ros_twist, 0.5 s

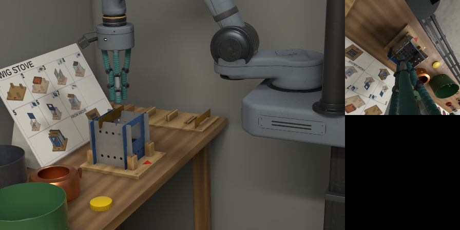R 531 96 180, 2 0 -100, -100 1 -2, 20. Base. Camera -261 1404 638, 41 -85 -32, -91 -42 -3

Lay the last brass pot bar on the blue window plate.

twist: {linear: {x: -0.070, y: -0.209, z: -0.038}, angular: {x: 0.00, y: 0.01, z: 0.00}}
gripper: {position: 0.023}
cmd_vel: {linear: {x: 0.000, y: 0.000}, angular: {z: 0.000}}
